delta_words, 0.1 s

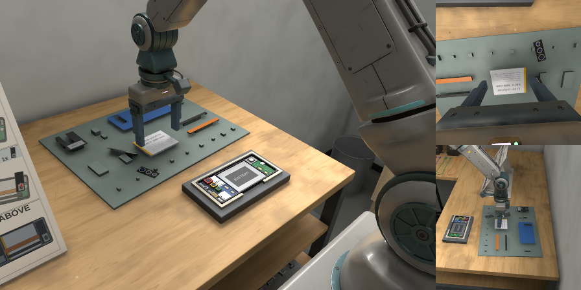R -104 431 671, 1 100 -1, -68 0 -73, 89. Camera 479, 4 56 83, 100 -7 0

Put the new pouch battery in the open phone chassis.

R down 5 near 1
